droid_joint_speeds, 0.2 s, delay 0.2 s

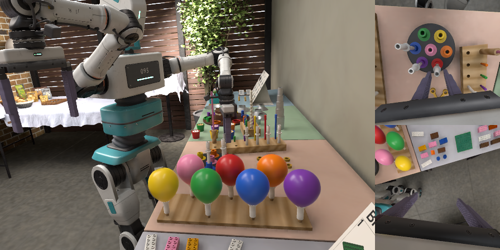R joints 123 -7 83 96 56 96 87, 310 -521 409, 0 0 -100, 0 -100 0, 128. L joints 100 43 -114 108 -87 71 -81, 432 191 133, -1 0 -100, -58 81 0, 40. Torso joints 387. Base. Camera 946 -825 550, -56 78 -29, 82 56 -8

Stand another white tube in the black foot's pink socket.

[0.00, 0.00, 0.00, 0.00, 0.00, 0.00, 0.00, 0.00, 0.04, 0.31, 0.06, -0.42, 0.13, 0.17, -0.80, 0.69, 0.000, 0.000, 0.000, 0.00]
